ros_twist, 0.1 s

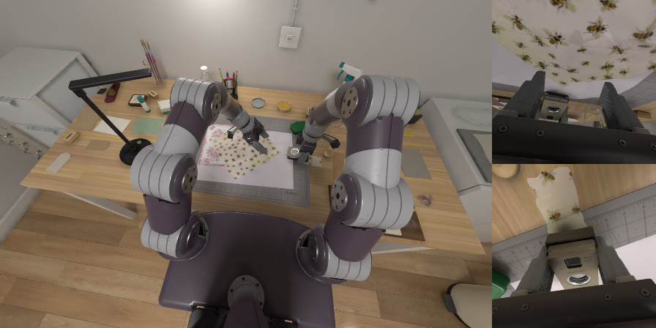R 452 -182 40, -1 -2 -100, -98 19 0, 56. L 486 -14 46, 0 -60 -80, 100 0 0, 76. Base. Camera 9 8 684, 49 6 -87, 13 -99 0

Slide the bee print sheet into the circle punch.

right_twist: {linear: {x: 0.000, y: 0.000, z: 0.000}, angular: {x: 0.00, y: 0.00, z: 0.00}}
right_gripper: {position: 0.046}
left_twist: {linear: {x: 0.166, y: 0.019, z: 0.036}, angular: {x: 0.14, y: 0.04, z: 1.15}}
left_gripper: {position: 0.050}
cmd_vel: {linear: {x: 0.000, y: 0.000}, angular: {z: 0.00}}
